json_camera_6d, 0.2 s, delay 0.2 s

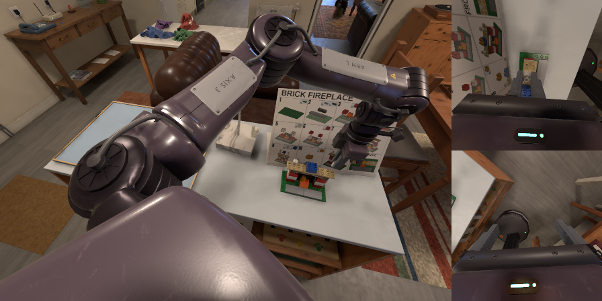R 512 236 168, 4 63 78, 51 66 -56, 110. L 360 39 603, 0 63 77, -27 75 -61, 14. Base. Head 54 50. Camera 635, -1 -64 -77
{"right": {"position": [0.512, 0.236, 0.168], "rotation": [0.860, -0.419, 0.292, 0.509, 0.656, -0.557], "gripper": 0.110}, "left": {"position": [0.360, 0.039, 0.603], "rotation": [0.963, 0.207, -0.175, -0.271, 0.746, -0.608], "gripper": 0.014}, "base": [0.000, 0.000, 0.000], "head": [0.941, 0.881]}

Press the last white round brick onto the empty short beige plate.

{"right": {"position": [0.507, 0.233, 0.168], "rotation": [0.859, -0.421, 0.290, 0.509, 0.653, -0.561], "gripper": 0.110}, "left": {"position": [0.356, 0.038, 0.604], "rotation": [0.963, 0.204, -0.178, -0.271, 0.745, -0.610], "gripper": 0.000}, "base": [-0.001, 0.001, 0.000], "head": [0.940, 0.880]}
